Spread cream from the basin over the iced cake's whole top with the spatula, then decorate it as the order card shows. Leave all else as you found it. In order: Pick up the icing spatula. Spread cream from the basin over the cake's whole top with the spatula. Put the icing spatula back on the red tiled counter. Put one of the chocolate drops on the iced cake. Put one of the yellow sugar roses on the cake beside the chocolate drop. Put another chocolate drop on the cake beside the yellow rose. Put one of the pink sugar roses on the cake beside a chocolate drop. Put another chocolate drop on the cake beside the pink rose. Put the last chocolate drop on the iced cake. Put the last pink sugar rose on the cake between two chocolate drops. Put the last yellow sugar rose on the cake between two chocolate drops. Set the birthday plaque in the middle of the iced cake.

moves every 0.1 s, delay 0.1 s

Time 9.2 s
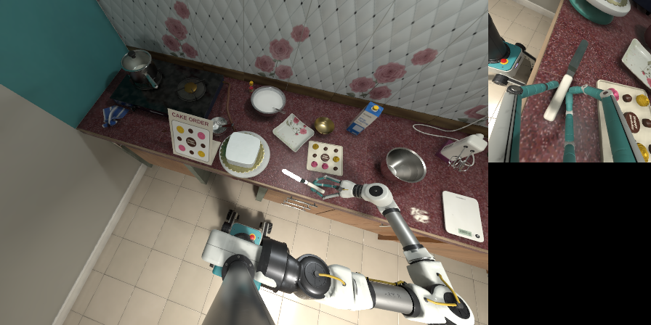C569 R596736311443574534551500586013t500471701i505502698m495502698e640657200

Rt500519498
hold
Ri492491495m508492496
R498499500i488485492m512486493
Ri485480489m516480490
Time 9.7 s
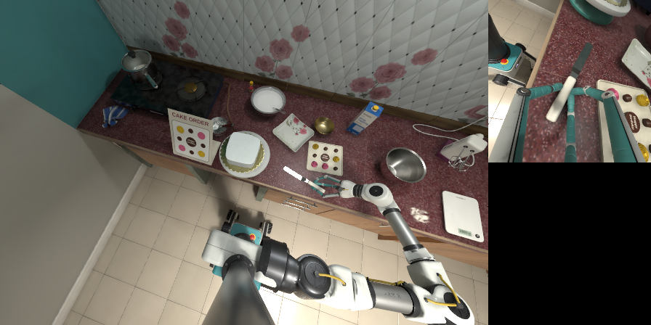C569 R597735311443574534551500586013t500477702i504506698m495506698e640657200

Ri484477488m517478488
Ri484477488m517478488
Ri488489494m515484491
Ri484491493m517486490
Ri479493492m519487490
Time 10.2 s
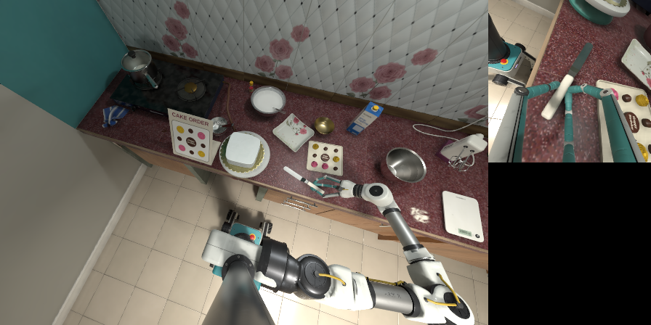C569 R596735311442574534551500586012t500471704i505499697m497499697e640657200

Rt500513496i503506503m500502503
hold
R499499500t500513496i501502501m498502501
Rt500524492i478485489m519484488
Rt500539484i459473473m538472473
